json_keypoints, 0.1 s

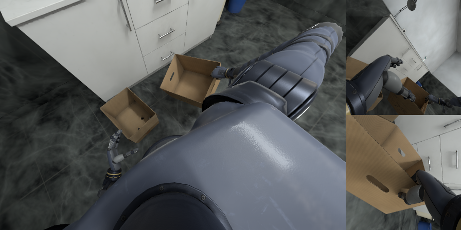R 324 -639 402, 20 -45 -87, 89 46 -4, 0, tips 16 37 124, 22 49 125, 7 49 123, -13 49 121, -26 51 109. L 291 74 551, 9 -99 7, -96 -11 -24, 96, tips 15 12 123, 21 -106 124, 4 -106 125, -13 -107 122, -28 -104 102. Camera 93 -36 1096, 28 -23 -93, -64 -77 0
{"right": {"points": [300.4, -586.0, 507.1, 315.2, -644.1, 402.6, 332.9, -634.8, 401.9], "thumb": [16.1, 36.8, 124.1], "index": [21.8, 48.9, 125.2], "middle": [6.9, 49.3, 123.0], "ring": [-12.8, 49.4, 121.2], "little": [-25.8, 51.4, 109.3]}, "left": {"points": [279.8, 193.7, 541.8, 234.7, 68.4, 536.6, 346.5, 80.6, 564.8], "thumb": [15.0, 12.0, 123.1], "index": [21.1, -105.6, 124.2], "middle": [4.0, -106.2, 125.3], "ring": [-12.6, -106.9, 121.5], "little": [-28.1, -104.4, 102.2]}}

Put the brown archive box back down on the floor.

{"right": {"points": [269.9, -589.0, 488.3, 280.8, -640.2, 379.9, 299.7, -633.7, 380.5], "thumb": [20.8, 73.9, 104.1], "index": [18.5, 29.2, 115.2], "middle": [5.2, 40.6, 117.3], "ring": [-11.7, 44.4, 118.5], "little": [-24.6, 47.4, 107.8]}, "left": {"points": [279.7, 193.8, 541.8, 234.5, 68.5, 536.7, 346.3, 80.8, 564.9]}}
